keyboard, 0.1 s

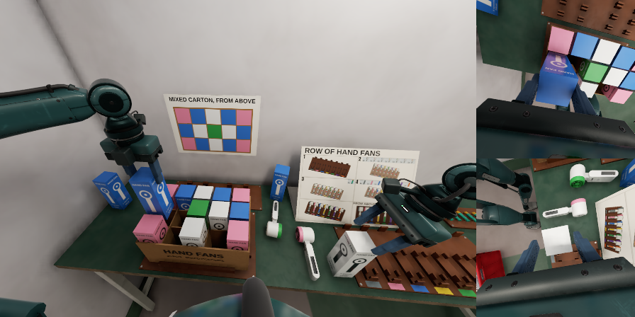R 325 385 207, -41 91 2, 4 -1 100, 64. L -245 294 314, -1 100 0, 100 1 -8, 55. Base. Head 5 36. Camera 577, 0 59 81, 100 0 0

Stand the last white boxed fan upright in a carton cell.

R> f4 L> f3 x4
